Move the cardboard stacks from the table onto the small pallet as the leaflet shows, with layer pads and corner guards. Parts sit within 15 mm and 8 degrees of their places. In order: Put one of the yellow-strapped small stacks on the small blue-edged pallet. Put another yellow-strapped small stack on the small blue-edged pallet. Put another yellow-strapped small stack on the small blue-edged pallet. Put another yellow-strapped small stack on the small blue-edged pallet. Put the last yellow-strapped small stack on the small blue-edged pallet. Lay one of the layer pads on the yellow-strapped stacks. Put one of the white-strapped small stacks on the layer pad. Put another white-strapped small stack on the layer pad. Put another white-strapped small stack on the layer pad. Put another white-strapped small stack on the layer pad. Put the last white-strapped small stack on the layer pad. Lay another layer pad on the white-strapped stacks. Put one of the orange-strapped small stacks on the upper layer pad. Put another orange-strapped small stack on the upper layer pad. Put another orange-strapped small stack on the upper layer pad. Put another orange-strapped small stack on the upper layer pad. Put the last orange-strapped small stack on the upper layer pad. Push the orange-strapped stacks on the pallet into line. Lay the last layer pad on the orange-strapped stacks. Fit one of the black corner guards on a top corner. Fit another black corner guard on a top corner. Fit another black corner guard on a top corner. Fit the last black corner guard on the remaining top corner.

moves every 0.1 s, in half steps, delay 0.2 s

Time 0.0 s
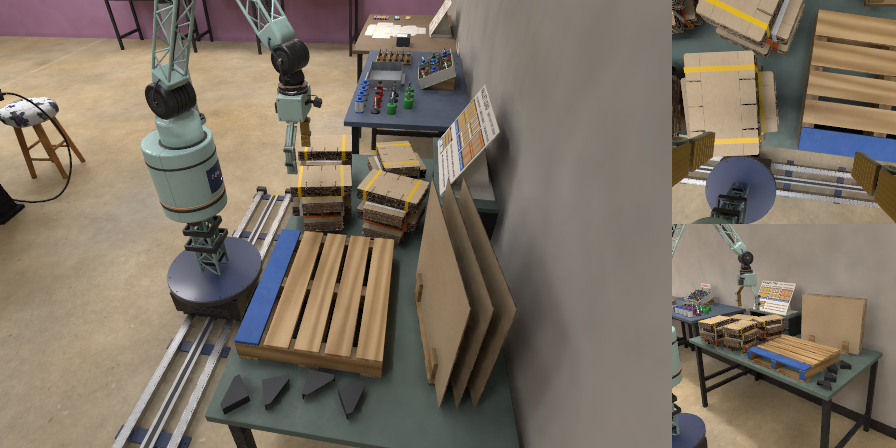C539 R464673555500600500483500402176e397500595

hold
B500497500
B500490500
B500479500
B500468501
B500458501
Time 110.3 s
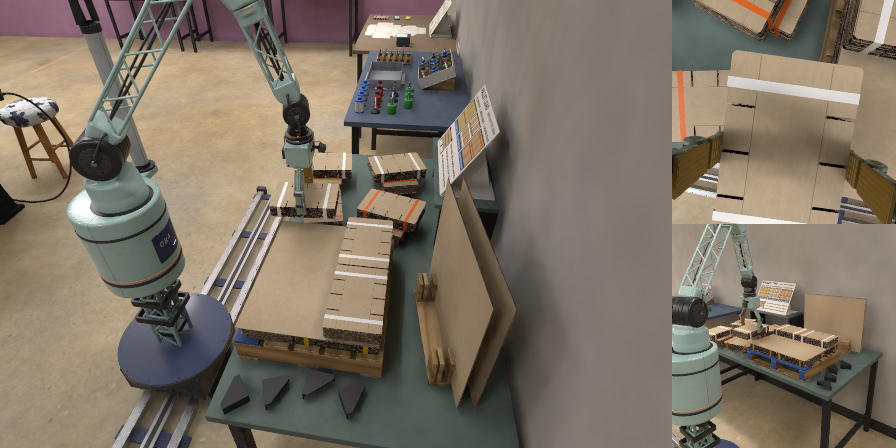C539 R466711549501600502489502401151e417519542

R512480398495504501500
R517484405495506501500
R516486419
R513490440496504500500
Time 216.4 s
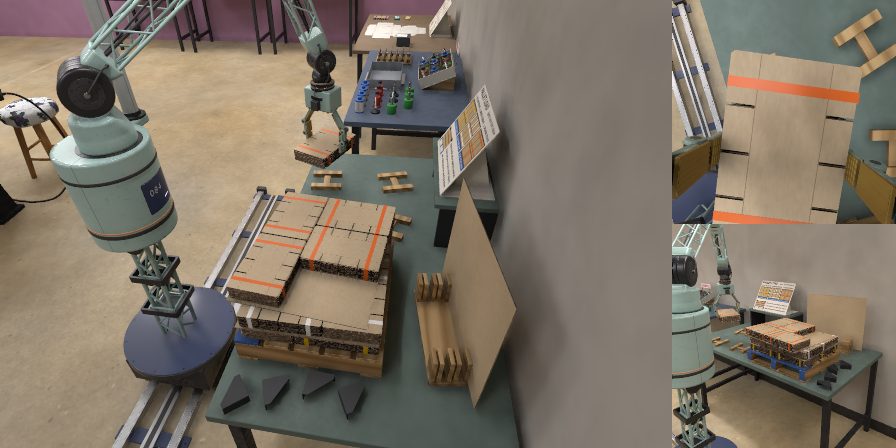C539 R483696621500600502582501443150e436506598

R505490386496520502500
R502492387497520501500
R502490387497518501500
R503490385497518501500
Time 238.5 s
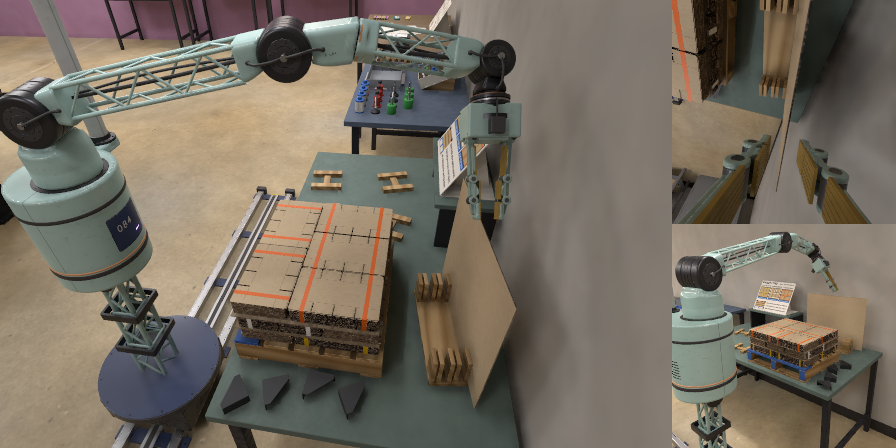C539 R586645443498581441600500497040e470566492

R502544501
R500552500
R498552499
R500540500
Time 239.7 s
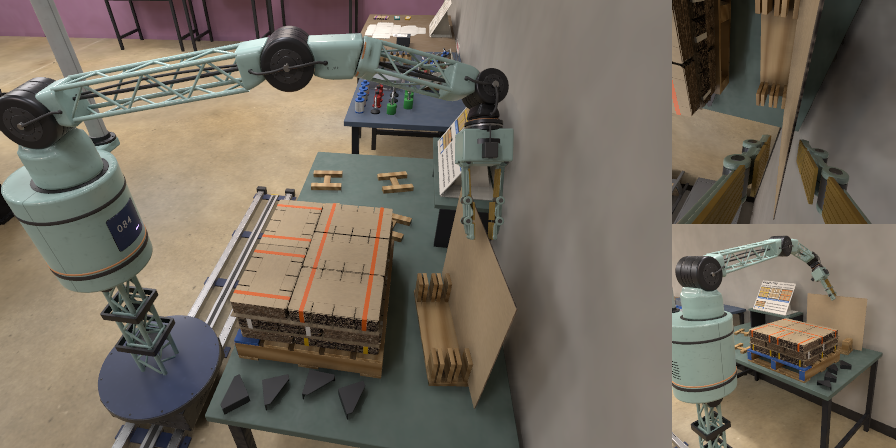C539 R586661443498581441600500497040e471571492

hold
hold
hold
hold
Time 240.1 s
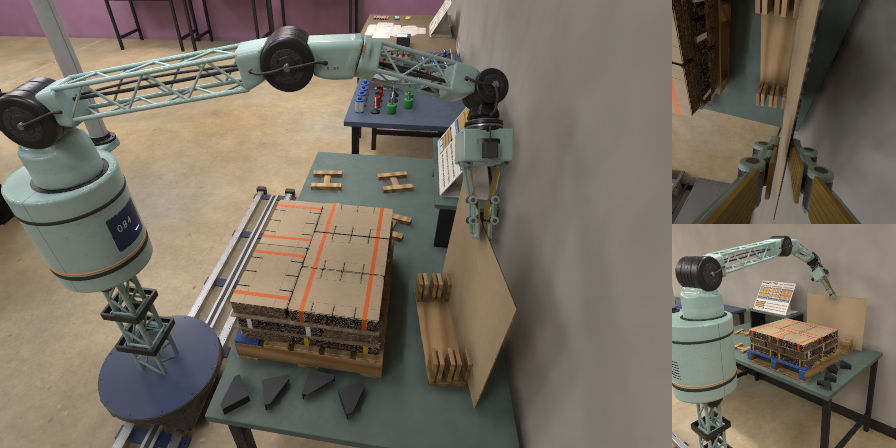C539 R586661443498581441600500497008e471571492

hold
R502498501
R502486501
R500470500
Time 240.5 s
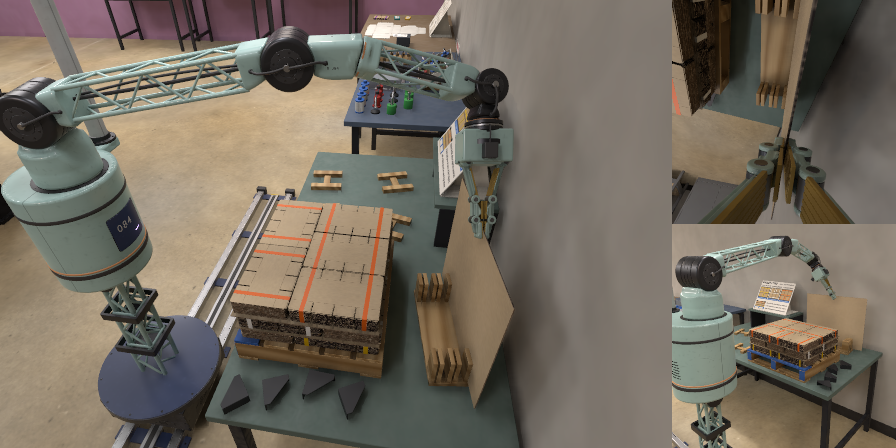C539 R586661443498581441600500497002e471571492

R498446499
R500424500501500498500
R500412500
R497412501
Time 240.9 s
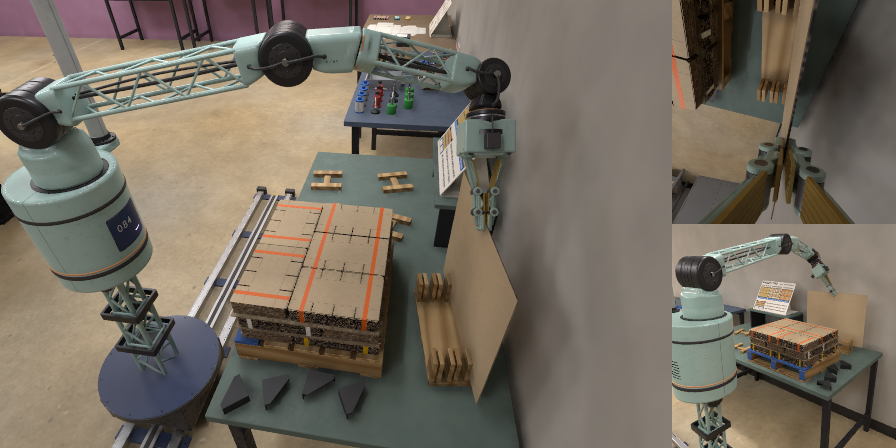C539 R586653443498581441600500498002e470568492

R491426504498502499500
R483442506498502496500
R469456512498502496500
R459462518500502496500
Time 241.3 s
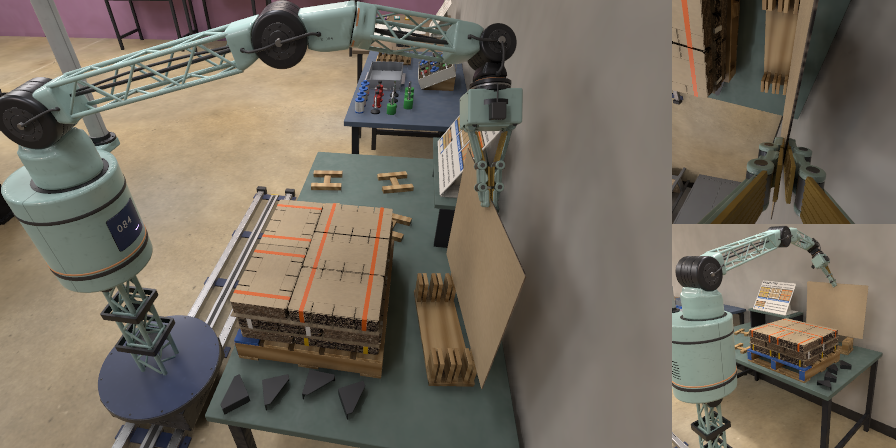C539 R585636443499581441600499497002e468558492

R448460520502502492500
R439456524502502492500
R431452526505502491500
R430450528504504493500
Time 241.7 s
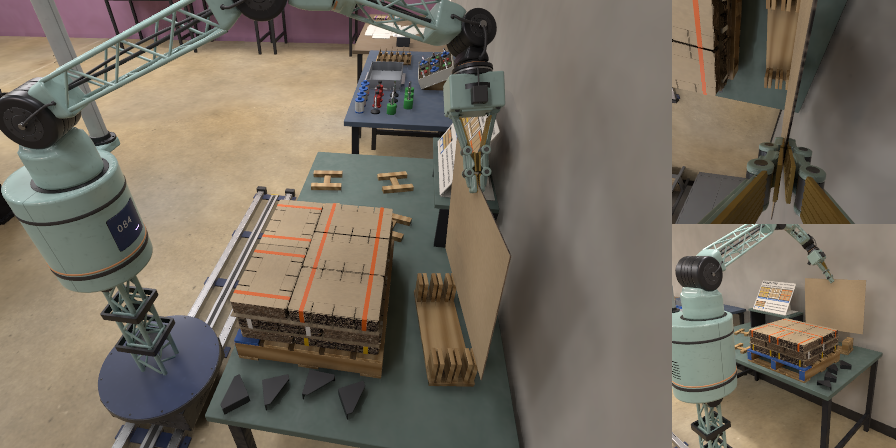C539 R576628446504579439600492497002e460534495

R423450528504504493500
R418452532504506493500
R410454537502506492500
R405460541502506492500
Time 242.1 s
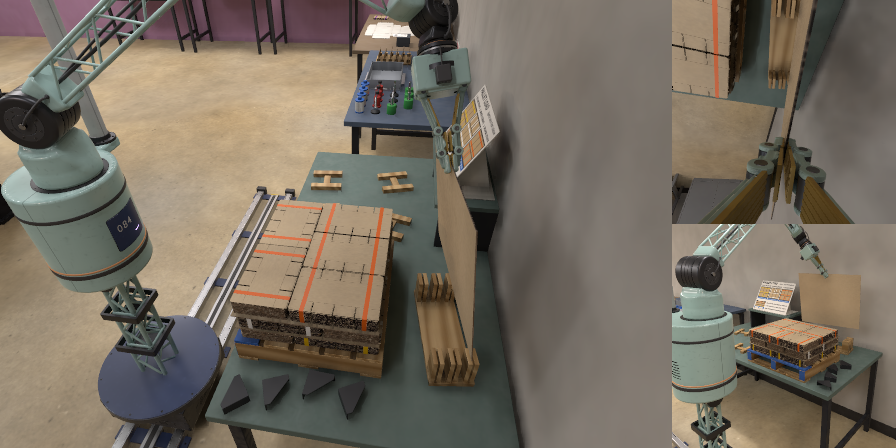C539 R560618452512579440599483497002e444506497

R403468542502506489500
R402476544500506488500
R401482545500508488500
R401490545502508489500
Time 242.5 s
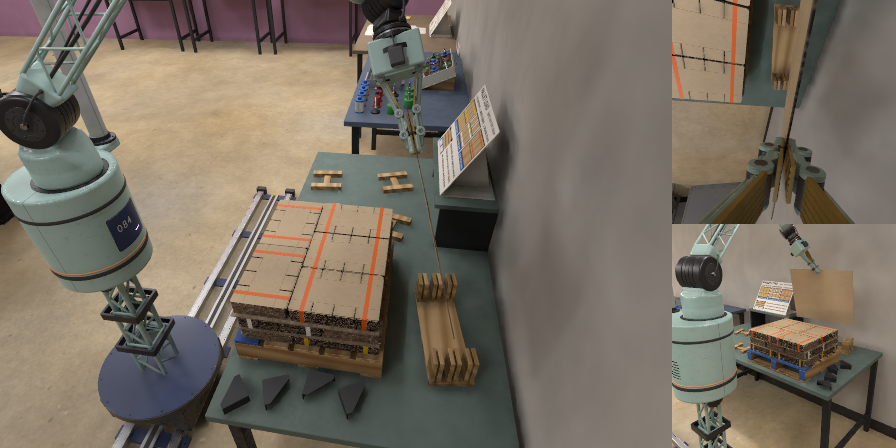C539 R539610461520577439596472495002e425484502

R401496545502506489500
R401498548500506488500
R400502550500508488500
R405510550500508488500
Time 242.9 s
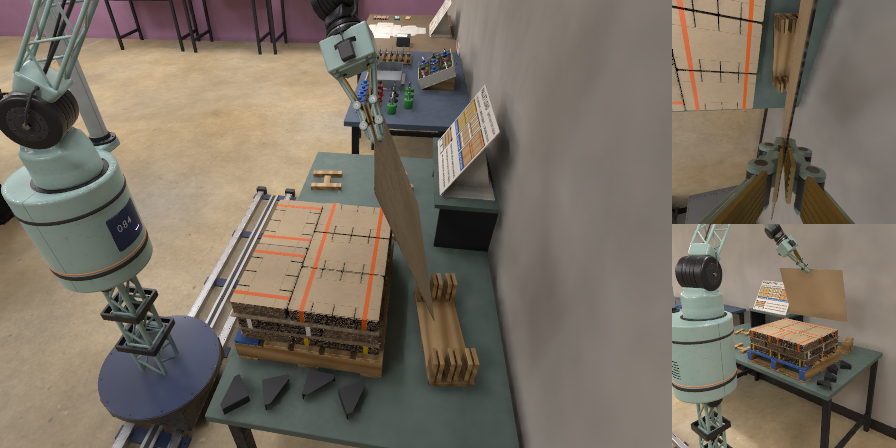C539 R517608471528574439591459494002e407470507

R406518549498508487500
R407526550498508485500
R412536550497508482500
R416546550496508479500
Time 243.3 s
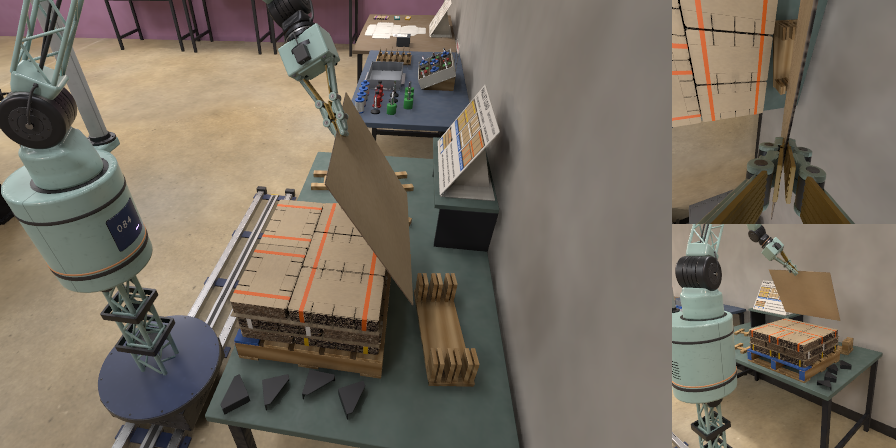C539 R496611481536569437585447491002e394462513

R422556549497508477500
R426564549496508476500
R430570547496506476500
R431576545496506476500
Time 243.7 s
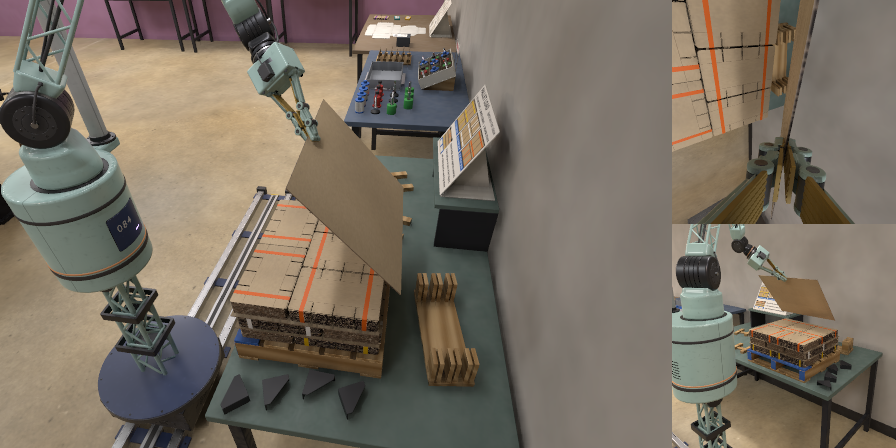C539 R478621492546560434573432490002e392463525

R434576540494506478500
R443572533494504478500
R448570529495504481500
R451566524497502482500
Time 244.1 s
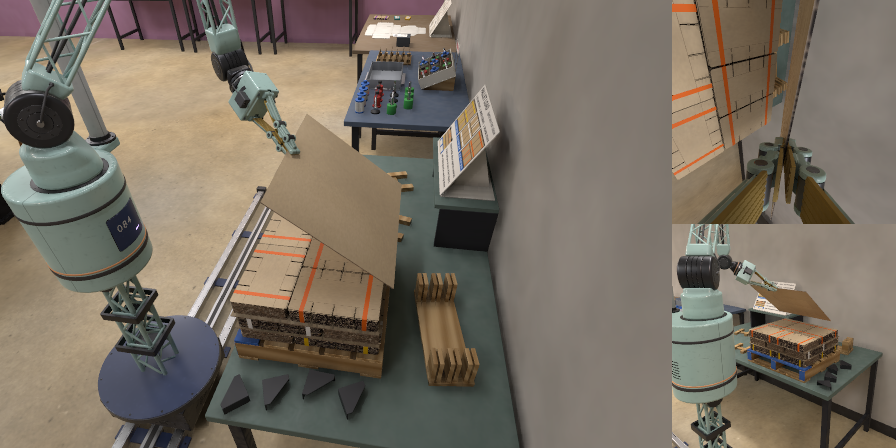C539 R463636501556547432558419491002e401476547

R454564522497502482500
R456564518496502484500
R459562515494502483500
R461560511495502481500
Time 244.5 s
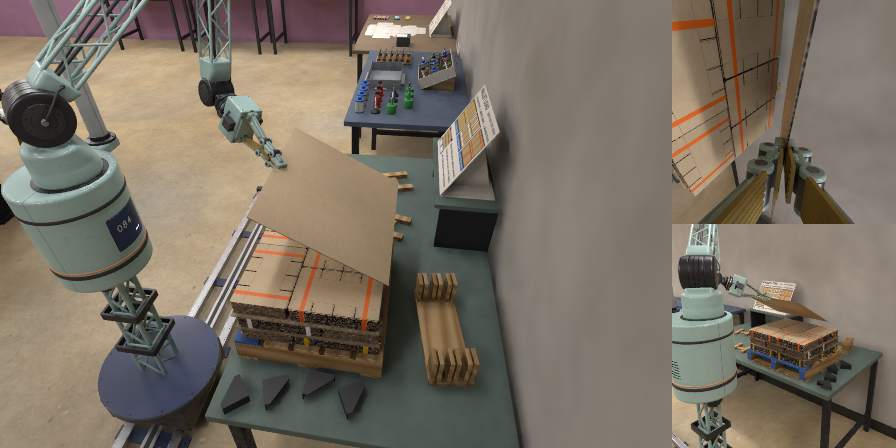C539 R453650506562537430544411492002e410498571

R463560508497502482500
R463562503498502485500
R464564497497502486500
R467566492497500486500
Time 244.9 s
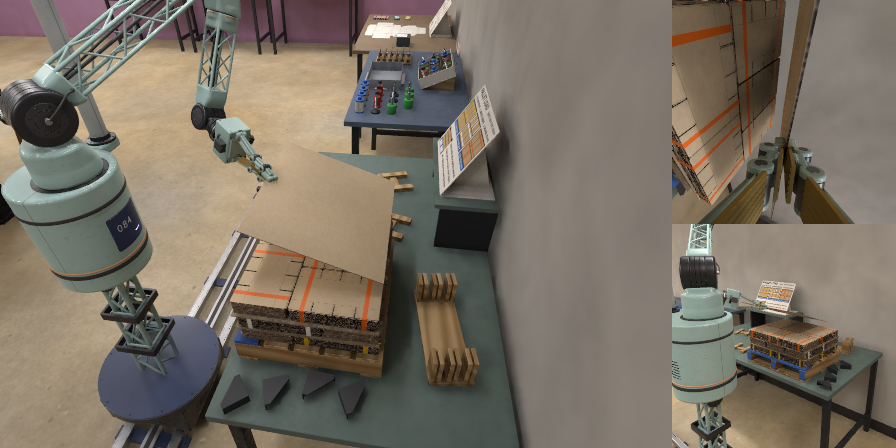C539 R444663508566525429531405495002e415526592

R468566483498500485500
R470562475498502485500
R473562467498502487500
R472562460498502487500
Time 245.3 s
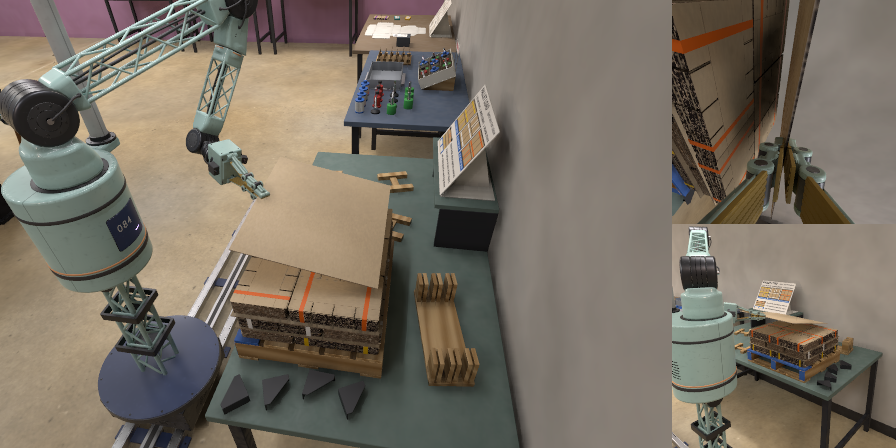C539 R437677505569515429519402497002e417556606

R471562455498500487500
R471562450498500487500
R473560447498502487500
R478552452498502487500
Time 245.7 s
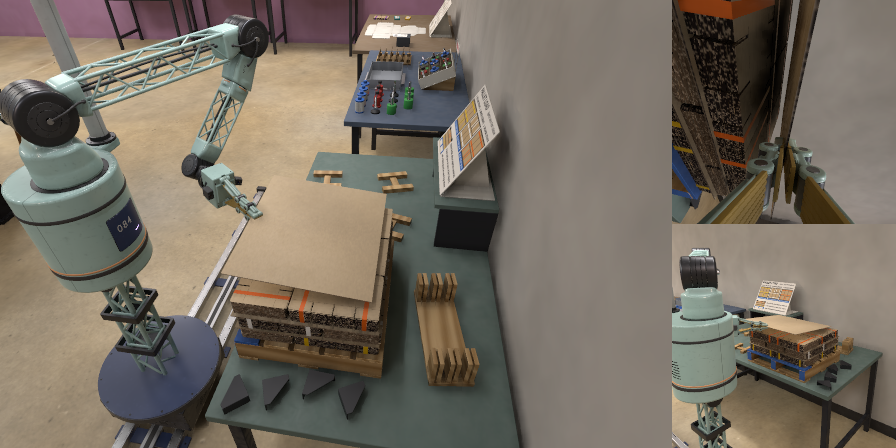C539 R431690497570507429508400499002e421587610

R483536466498500492500
R490520482499500497500
R497508493
hold
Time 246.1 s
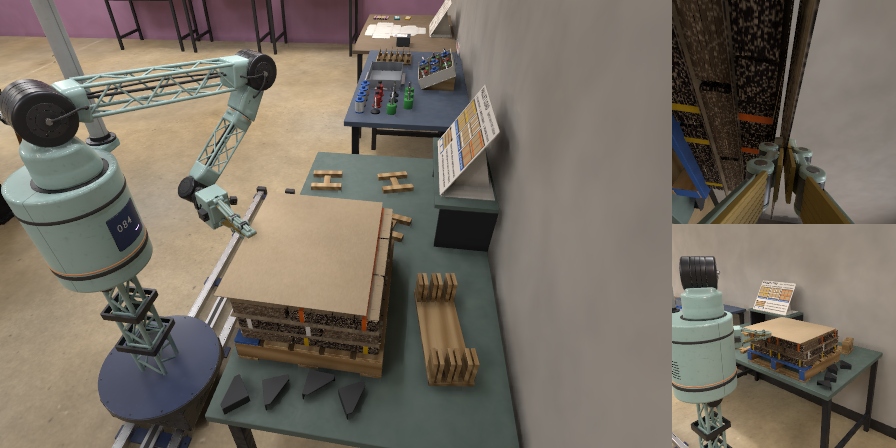C539 R427700488570500429500400501002e425613606

R500498500
hold
R500504500499500497500
R500510500
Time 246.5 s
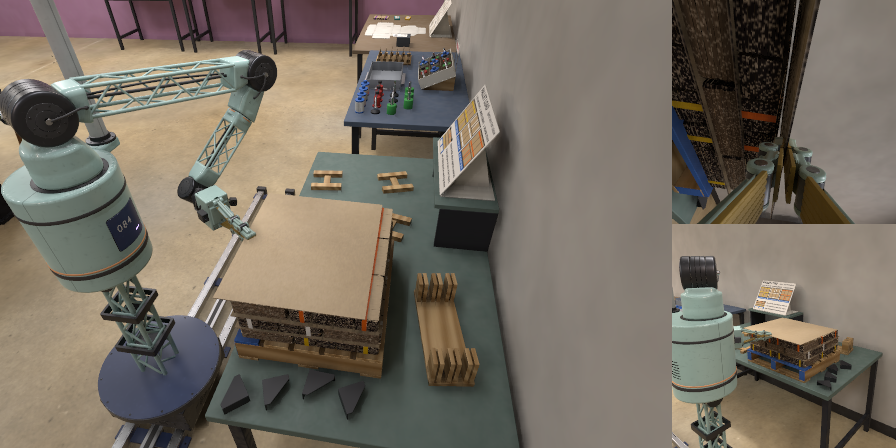C539 R427700487570501428501400500002e426614606

R502514501
R502516501
R500512500
hold
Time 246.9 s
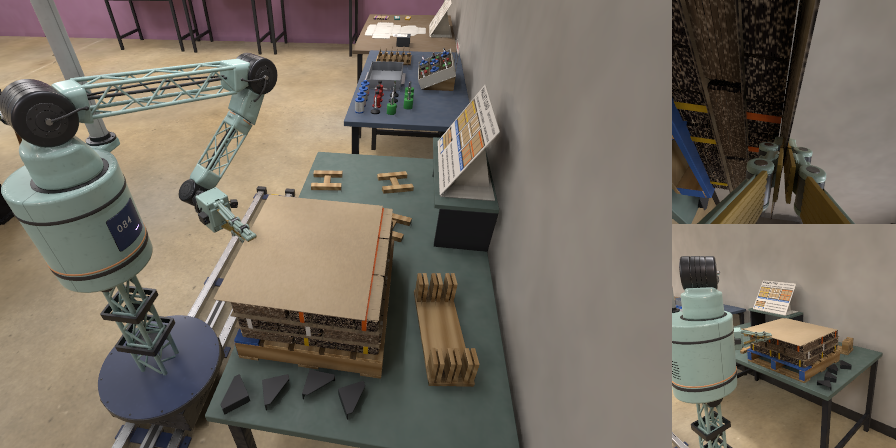C539 R427702487569500428500400501002e426616605

R499500502502498501510
R499500502502500501509
R500500500500500500500
hold
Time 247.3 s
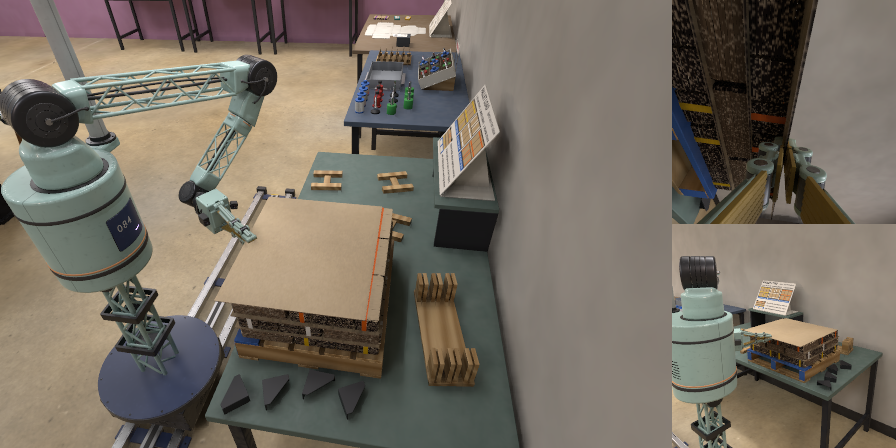C539 R427704488570500428500400500009e426618605

hold
hold
R492500502
R479500504
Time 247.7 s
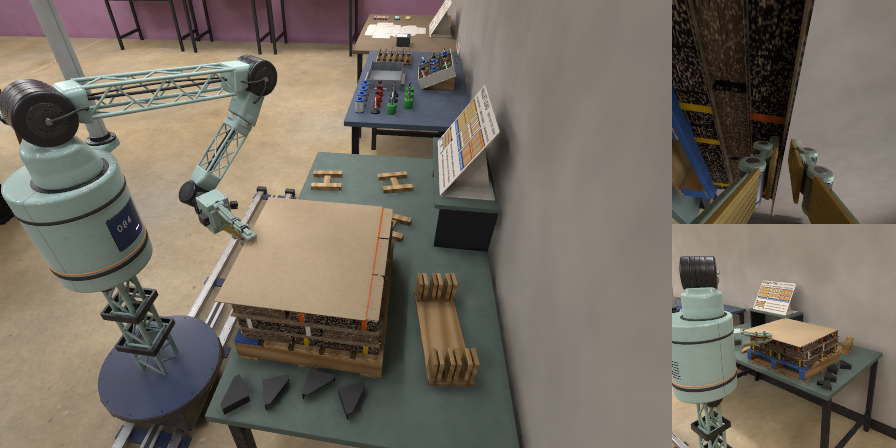C539 R427704488570500428500400500015e426618605

R463500508501500498500
R453500509
R458500508
R472500504
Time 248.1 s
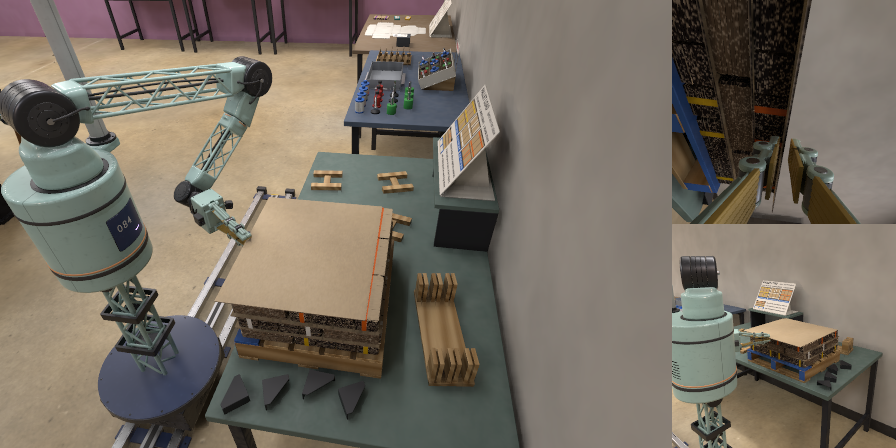C539 R421704489570500429499400500015e420620610

R485494494
R493486489
R505486484
R511488486
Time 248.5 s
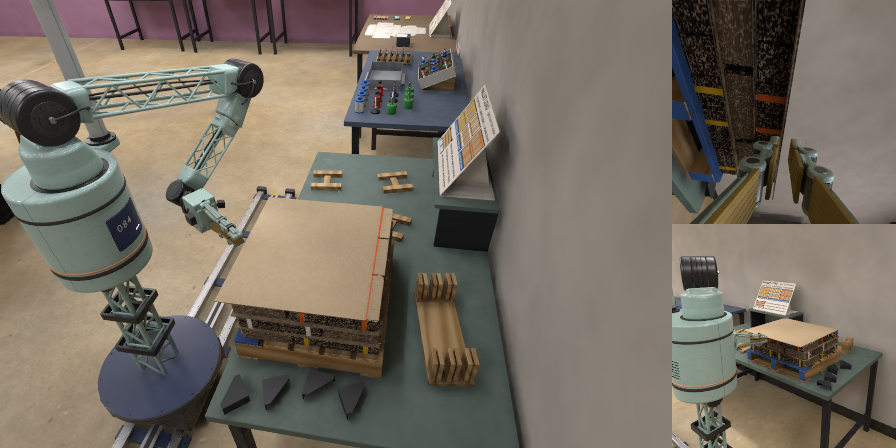C539 R416703489570499429499400500015e411624617

R522492487
R530496492
R536500494
R535500493
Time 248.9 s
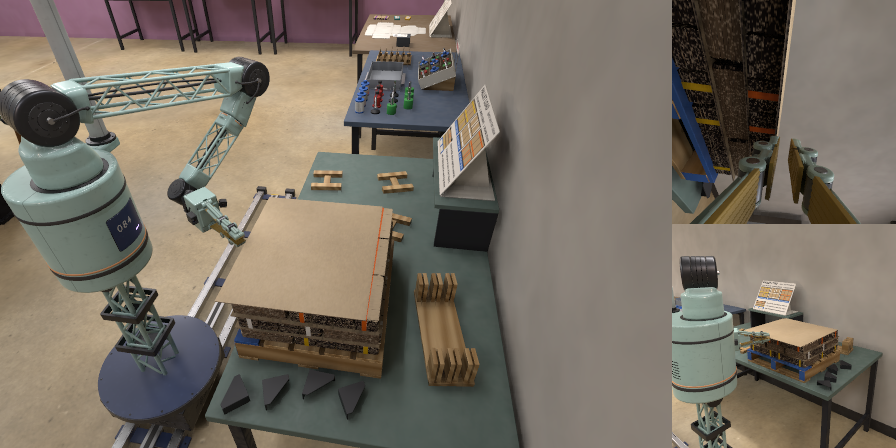C539 R419700486569500428500400500015e417621612

R529500494
R523500497
R513500498
hold
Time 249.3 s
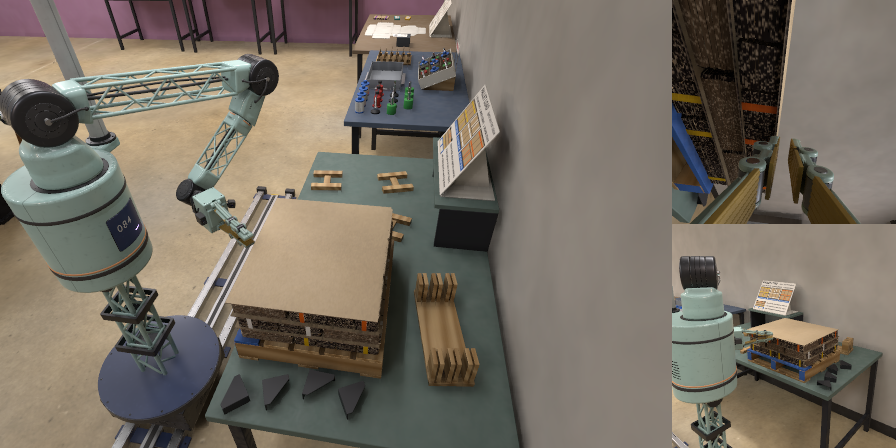C539 R426700485569500427499400500015e427617604

R500500500
hold
R500500500
hold
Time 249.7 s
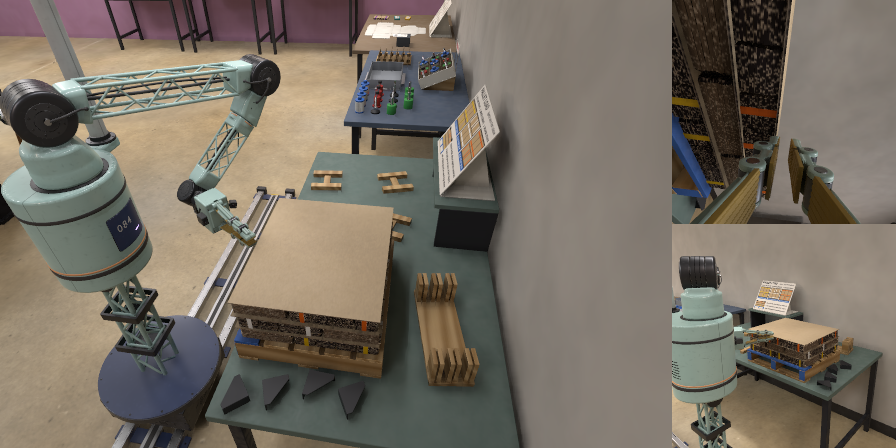C539 R427700485570500428499400500015e429617602

R497494501
R492482502
R490468501500502500500
R491460499497508501500
R501462494497518501505
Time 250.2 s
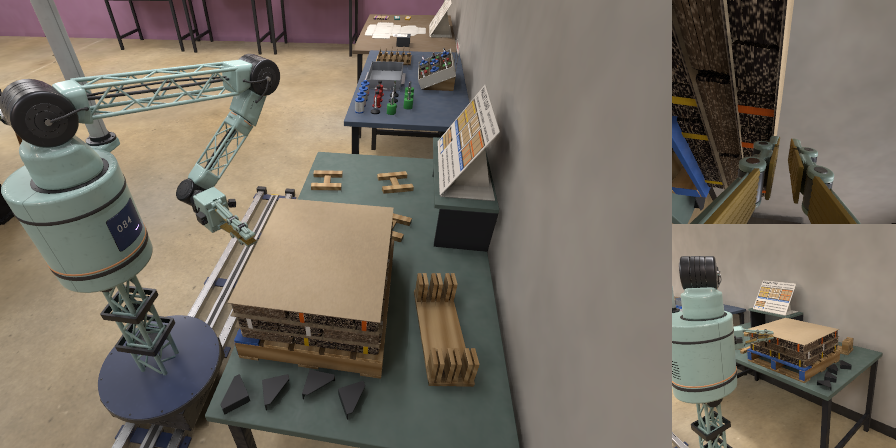C539 R426699485570500428499400500015e428616603

R515468490495530501500
R525476485495538501508
R531480483495540501500
R529480482498538503503
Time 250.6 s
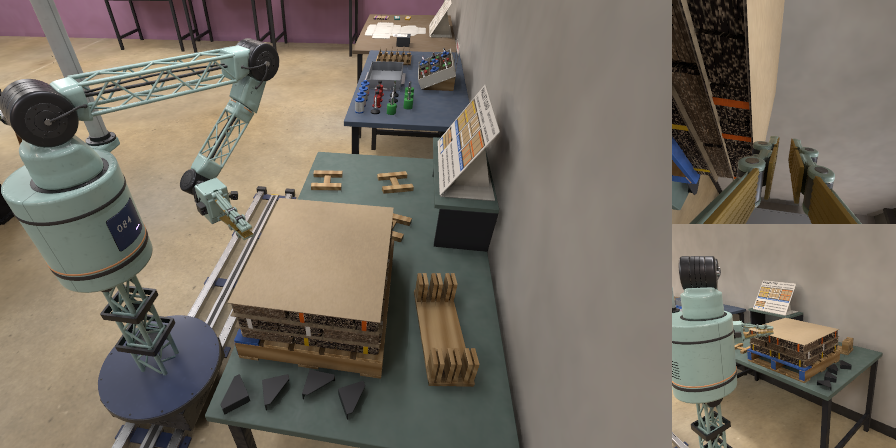C539 R427691484561499421501400502020e431601602

R527482481503538507500
R526482483507536509503
R526484483509534508500
R527484481511534509503
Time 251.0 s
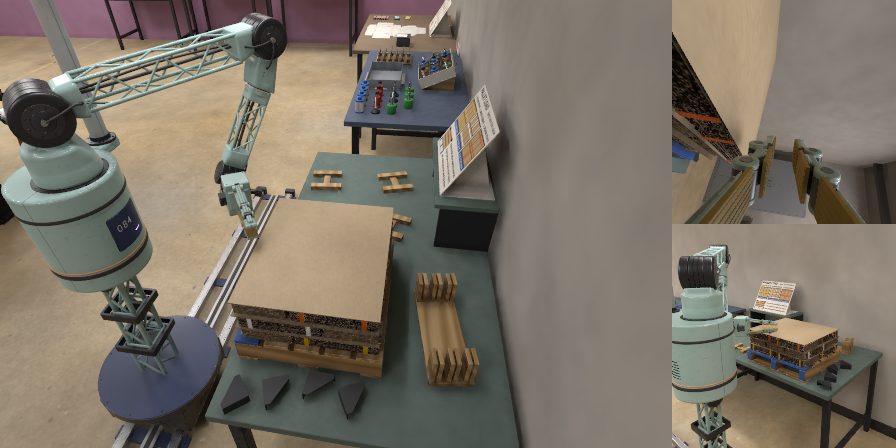C539 R433687480535499406504400503026e441580587

R526486480514532511500
R527486479518530513504
R524488479519530511500
R525488478521530512503
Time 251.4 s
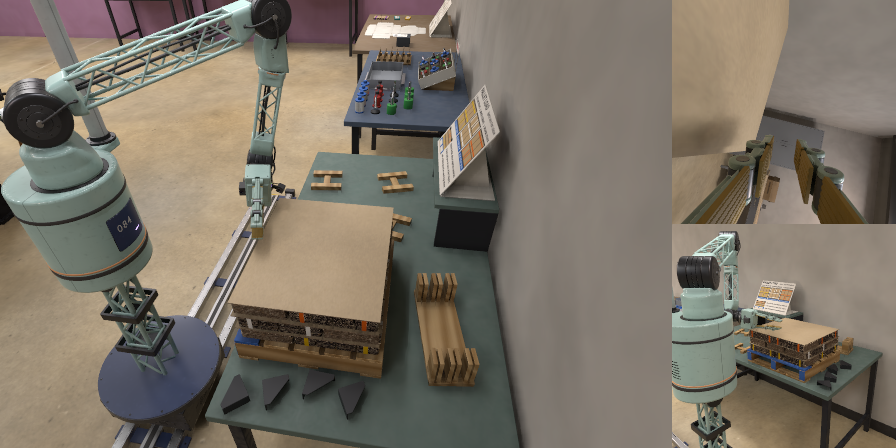C539 R438683476509508401512401493032e448560570

R525490478522528513500
R524490475525524513503
R524490475528522512500
R524490475528522512503
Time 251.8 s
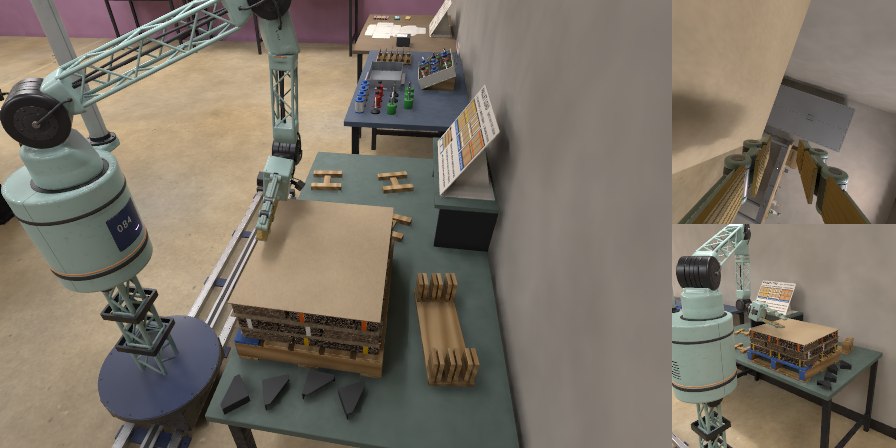C539 R444681472485522404518405475039e452544551

R525492473528522512500
R524494472531518511504
R522496471533516511500
R522494471534514509503
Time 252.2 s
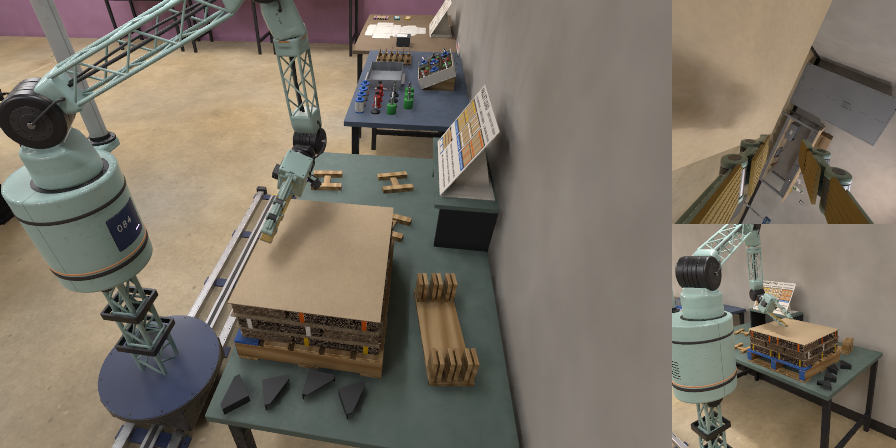C539 R449679467466538414521414454045e453532532

R526496469537512508500
R524498468537510508504
R522498467538508506500
R522500467539506505503
